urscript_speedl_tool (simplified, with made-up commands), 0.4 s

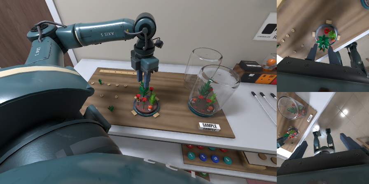R 334 22 116, 0 100 0, 68 0 -73, 110. L 20 313 385, 0 100 0, 54 0 -84, 36. Base. Head 47 44. Camera 1296, 0 70 72, 100 0 0

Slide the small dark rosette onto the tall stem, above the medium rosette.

right: speedl(in_tool([0.000, 0.000, 0.000, 0.00, 0.00, 0.00]), a=5)
right: rq_move(0)
left: speedl(in_tool([0.002, 0.001, 0.033, 0.00, 0.00, 0.00]), a=5)
left: rq_move(172)
set_base([0.000, 0.000, 0.000])
set_head([0.00, 0.00])
